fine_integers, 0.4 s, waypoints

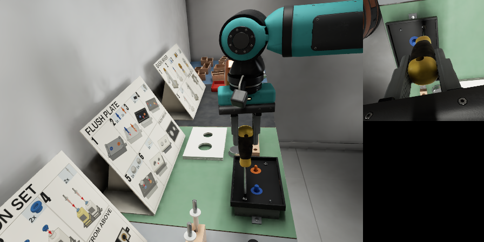R 589 -304 233, 0 0 -100, 97 -25 0, 31. Camera 772 186 552, -8 -89 -45, -98 15 -10
58891,-30385,23276,-24789,-19249,20,3105

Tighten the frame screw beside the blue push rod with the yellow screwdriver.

58774,-30481,23279,-11820,-29100,-58,2288
